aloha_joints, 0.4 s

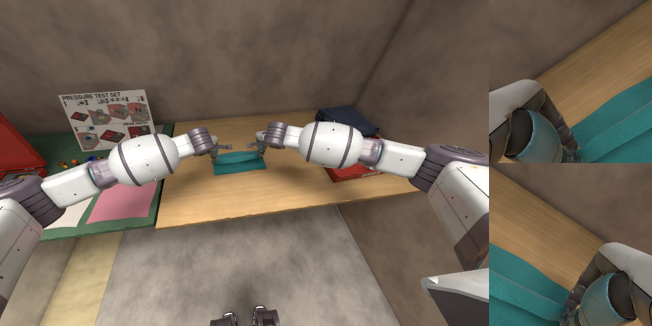R joints 76 47 -81 107 31 -66 70, 717 -156 84, 3 0 -100, 100 0 3, 0, tips 22 50 154, 24 72 155, 9 56 78. L joints 75 38 -80 106 28 -73 72, 712 74 85, 2 0 -100, -100 -1 -2, 0, tips 21 -47 154, 24 -68 156, 9 -56 79. Torso joints 528. Base. Camera 155 -9 699, 64 -7 -77, -12 -99 0
[1.304, 0.670, -1.391, 1.842, 0.494, -1.279, 1.263, 0.00, 0.021, -0.047, 0.154, 0.024, -0.068, 0.156, 0.009, -0.056, 0.079, 1.321, 0.819, -1.413, 1.862, 0.536, -1.152, 1.214, 0.00, 0.022, 0.050, 0.154, 0.024, 0.072, 0.155, 0.009, 0.056, 0.078, 0.528, 0.000, 0.000, 0.000]

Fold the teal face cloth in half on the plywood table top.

[1.291, 0.646, -1.395, 1.759, 0.482, -1.221, 1.242, 0.00, 0.023, -0.065, 0.148, 0.028, -0.049, 0.149, 0.009, -0.056, 0.079, 1.305, 0.779, -1.412, 1.776, 0.524, -1.107, 1.195, 0.00, 0.023, 0.066, 0.148, 0.026, 0.058, 0.150, 0.009, 0.055, 0.078, 0.528, 0.000, 0.000, 0.000]
